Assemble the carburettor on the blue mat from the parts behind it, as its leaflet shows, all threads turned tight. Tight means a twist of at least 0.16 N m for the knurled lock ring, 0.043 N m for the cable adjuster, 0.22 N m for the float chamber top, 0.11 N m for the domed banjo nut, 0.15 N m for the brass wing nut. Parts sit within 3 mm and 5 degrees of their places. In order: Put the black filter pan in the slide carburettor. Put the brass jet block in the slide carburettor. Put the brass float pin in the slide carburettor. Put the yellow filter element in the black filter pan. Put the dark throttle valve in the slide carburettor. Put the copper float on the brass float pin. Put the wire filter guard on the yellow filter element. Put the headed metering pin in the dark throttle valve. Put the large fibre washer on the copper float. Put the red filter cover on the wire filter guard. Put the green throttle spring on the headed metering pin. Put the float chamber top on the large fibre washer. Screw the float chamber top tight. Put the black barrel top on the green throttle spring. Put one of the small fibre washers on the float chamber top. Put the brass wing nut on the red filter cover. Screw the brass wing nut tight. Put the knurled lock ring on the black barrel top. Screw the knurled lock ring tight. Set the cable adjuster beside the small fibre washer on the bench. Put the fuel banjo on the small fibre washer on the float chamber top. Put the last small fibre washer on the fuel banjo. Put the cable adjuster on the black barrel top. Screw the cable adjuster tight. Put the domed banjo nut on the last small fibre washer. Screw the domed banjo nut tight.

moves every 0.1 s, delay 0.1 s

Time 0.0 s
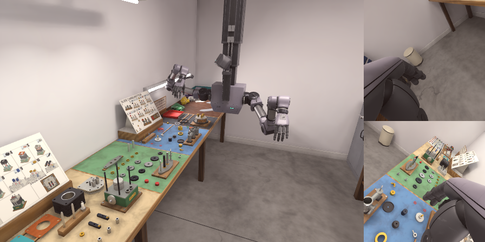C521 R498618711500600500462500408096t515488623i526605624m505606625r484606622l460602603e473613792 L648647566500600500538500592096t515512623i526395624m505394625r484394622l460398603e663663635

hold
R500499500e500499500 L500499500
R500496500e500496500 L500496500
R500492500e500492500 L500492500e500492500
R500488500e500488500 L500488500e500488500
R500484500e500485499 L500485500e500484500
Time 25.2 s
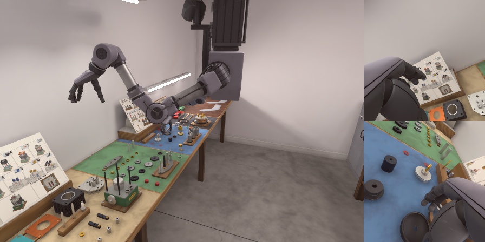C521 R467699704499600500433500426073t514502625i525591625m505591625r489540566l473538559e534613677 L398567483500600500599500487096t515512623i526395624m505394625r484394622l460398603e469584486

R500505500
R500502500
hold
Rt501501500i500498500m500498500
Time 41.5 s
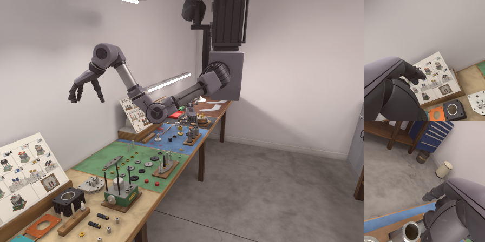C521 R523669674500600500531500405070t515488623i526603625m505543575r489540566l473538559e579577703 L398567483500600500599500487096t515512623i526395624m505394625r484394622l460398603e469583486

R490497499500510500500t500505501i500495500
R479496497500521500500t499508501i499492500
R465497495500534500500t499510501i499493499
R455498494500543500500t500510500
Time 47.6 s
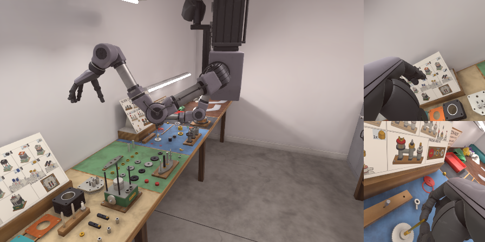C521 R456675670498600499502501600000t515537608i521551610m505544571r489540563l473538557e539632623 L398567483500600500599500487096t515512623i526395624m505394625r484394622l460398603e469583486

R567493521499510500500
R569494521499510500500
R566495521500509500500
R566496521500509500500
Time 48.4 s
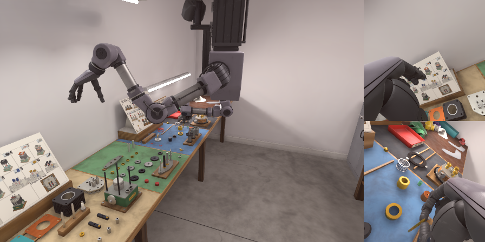C521 R513671687495600499529503596000t515537608i521551610m505544571r489540563l473538557e593621650 L398567483500600500599500487096t515512623i526395624m505394625r484394622l460398603e469583486

R548502515500507500500
R531504509500505500500
R516503505
R505501502
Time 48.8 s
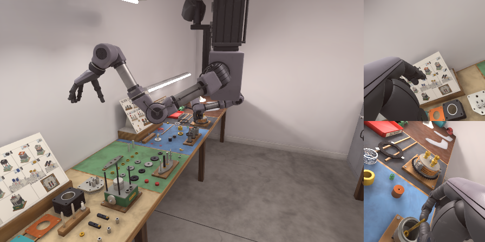C521 R532672692494600499538503593000t515537608i521551610m505544571r489540563l473538557e605608662 L398567483500600500599500487096t515512623i526395624m505394625r484394622l460398603e469583486

R500500500
hold
hold
R500503501502500499500
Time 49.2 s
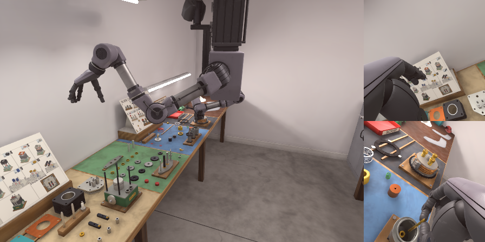C521 R532673692494600499538503593000t515537608i521551610m505544571r489540563l473538557e606608663 L398567483500600500599500487096t515512623i526395624m505394625r484394622l460398603e469583486

R500507501504500498500
R500515499
R500520499502500500500
R500520500
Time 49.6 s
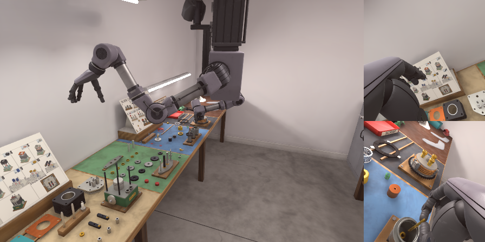C521 R532677693496600502538499593000t515537608i521551610m505544571r489540563l473538557e604613655 L398567483500600500599500487096t515512623i526395624m505394625r484394622l460398603e469584486

R500518500
R500514500
R501510500
R500505500
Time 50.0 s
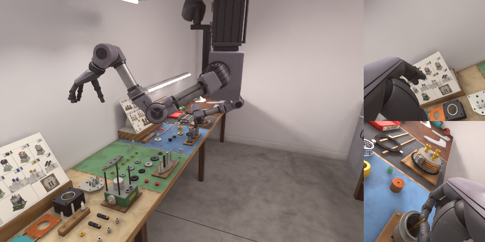C521 R532684693496600503538499593000t515537608i521551610m505544571r489540563l473538557e602616651 L398567483500600500599500487096t515512623i526395624m505394625r484394622l460398603e469584486

hold
Ri500498499m500500499r500501499
hold
hold
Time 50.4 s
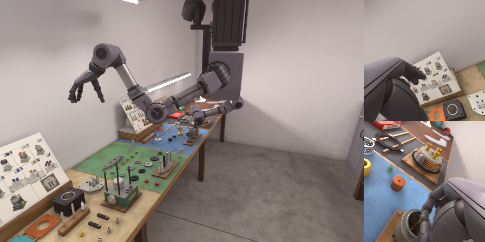C521 R532685693496600503538499593000t515538608i521549609m505544571r489541562l473538557e602616651 L398567483500600500599500487096t515512623i526395624m505394625r484394622l460398603e469584486

Rt500499500i500502500m500500501r500500501
Rt500496500i500507500m500500503r500499503l500500502
Rt500495501i501510501m500500504r500499504l500500503
Rt500495501i501509501
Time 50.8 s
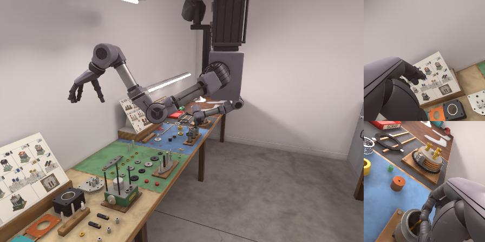C521 R532685693496600503538499593000t515536608i521553609m505544572r489540564l473538558e602616651 L398567483500600500599500487096t515512623i526395624m505394625r484394622l460398603e469583486

hold
hold
hold
R500499500
R500492500
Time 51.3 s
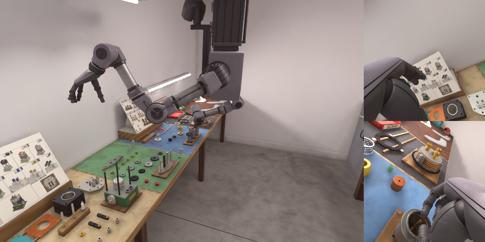C521 R532685693496600503538499593004t515533609i522560610m505544574r489540566l473538560e602616651 L398567483500600500599500487096t515512623i526395624m505394625r484394622l460398603e469583486

R500485500
R500479501
R500478500
R500486500
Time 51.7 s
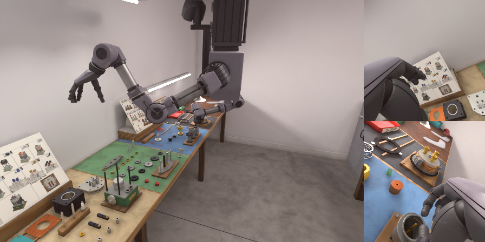C521 R532678693496600503538499593004t515533609i522560610m505544574r489540566l473538560e604612656 L398567483500600500599500487096t515512623i526395624m505394625r484394622l460398603e469583486

hold
hold
hold
Rt500499501i500501502
Rt500492508i501510510m500501511
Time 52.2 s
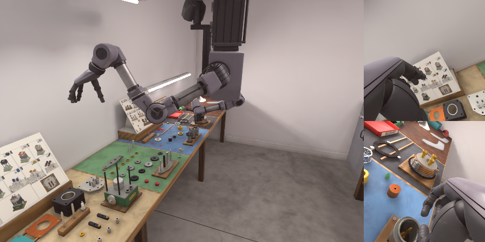C521 R532676693496600503538499593005t515532609i522561610m505544574r489540566l473538560e604612656 L398567483500600500599500487096t515512623i526395624m505394625r484394622l460398603e469583486

Rt499478515i502527516m500513534
Rt500466514i503538512m500543547
Rt501467506i503532503m500557537
Rt501478500i501515499m500548516
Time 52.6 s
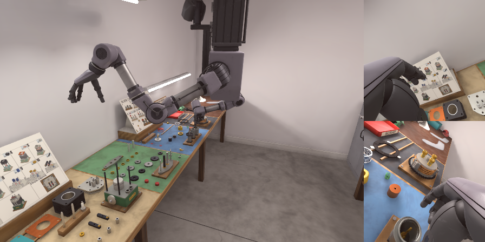C521 R532676693496600503538499593076t515500625i525600626m505581623r489540566l473538560e604612656 L398567483500600500599500487096t515512623i526395624m505394625r484394622l460398603e469583486

Rt500489498i501506498
Rt500495499m500509499
hold
hold
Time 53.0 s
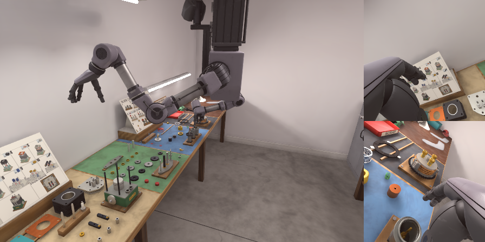C521 R532676693496600503538499593096t515488623i526606624m505605625r489540566l473538560e604612656 L398567483500600500599500487096t515512623i526395624m505394625r484394622l460398603e469583486

R494498506500494500500t500501500i500496501m500498500
R486497514499487499500t500504501i499492501m500495500
R477498524499479499500t500507501i499490501m500491500
R469501531500472499500t500509501i499490500m500490500
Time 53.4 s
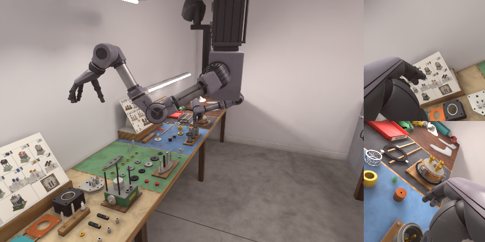C521 R526675698497600501520499598092t515492624i525598626m505601625r489540566l473538560e603608665 L398567483500600500599500487096t515512623i526395624m505394625r484394622l460398603e469583486

R464504537500467499500t500511500i499490500m500489500
R459508541500463499500t500511500i499490500m500489500
R457511542500461499500t500511500i499490500m500489500
R459515540500461499500t500506500i500495500m500495500
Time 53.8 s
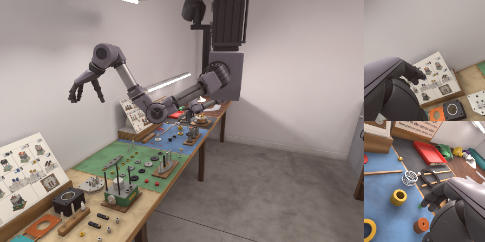C521 R510679715499600500468500595065t515506624i524585626m505586625r489540566l473538560e595601681 L398567483500600500599500487096t515512623i526395624m505394625r484394622l460398603e469583486

R463520537500464500500t500505500i500497500m500495500
R469525531500469500500t500504500
R479525520501478501500t500502500i500498500m500498500r500500499
R488521511501486501500t500502500i500498500m500499500r500500498l500500498
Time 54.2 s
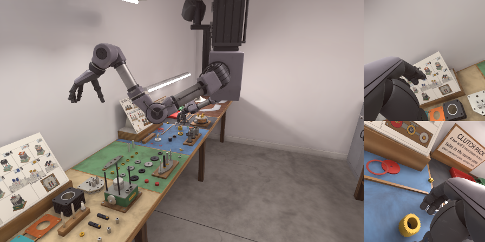C521 R497688728500600499430501572056t515511624i524582626m505582625r489540566l473538560e584606682 L398567483500600500599500487096t515512623i526395624m505394625r484394622l460398603e469584486

R496513503501493501500i500499500r500500501l500499500
Rt500503500i500499500m500498500r500500499l500500499
Rt500501500i500501500m500499500r500500501l500500501
hold
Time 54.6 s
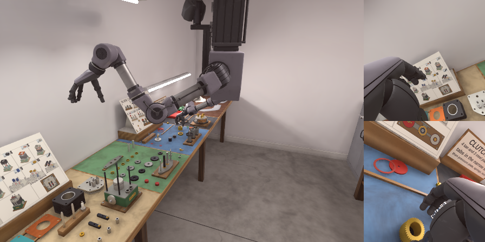C521 R496691729500600500426500567053t516513624i524581626m505581625r489540565l473537559e582609681 L398567483500600500599500487096t515512623i526395624m505394625r484394622l460398603e469584486

R500502500m500501500
R501508500
R501514500500501499500
R500515500
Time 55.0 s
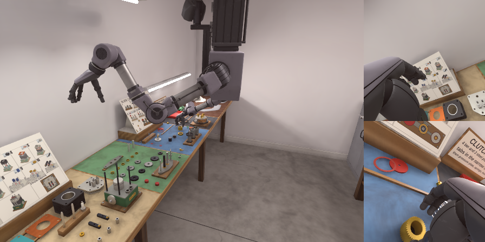C521 R497694729500600500426500568054t516513624i524581626m505581625r489540566l473537559e580611679 L398567483500600500599500487096t515512623i526395624m505394625r484394622l460398603e469584486

R499511500
R500506500
hold
hold
